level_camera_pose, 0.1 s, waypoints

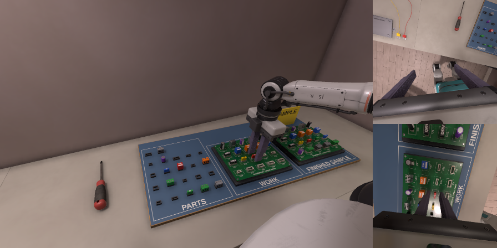R 253 468 487, 0 100 1, 31 1 -95, 30. L -285 131 31, 0 100 0, 74 0 67, 128. Base. Head -42 34. Camera 525, 0 57 82, 100 0 0
R563617372500600501531501405030 L429533258500600500574500567128 B500500500 E500500

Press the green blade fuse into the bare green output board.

R562612371500600501531501405030
